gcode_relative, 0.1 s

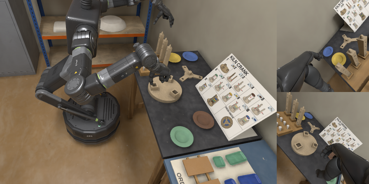R 409 -431 1038, 0 0 -100, 90 43 0, 44, tips 15 17 124, 24 76 126, 6 76 125, -10 41 66, -22 39 59. L 524 140 1049, 0 0 -100, -99 13 0, 96, tips 15 12 123, 23 -106 124, 6 -106 125, -10 -40 66, -21 -39 60. Base. Camera 205 -1095 1669, 12 68 -73, 99 -6 11

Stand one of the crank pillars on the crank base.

T1 G91 G1 X-1.8 Y9.8 Z-21.9 A0.8 B0.0 C4.1 S41.3
T1 M100 (middle) 0.0 -1.4 0.0
T2 G91 G1 X-16.0 Y22.8 Z-13.0 A0.0 B0.1 C-1.3 S96.0
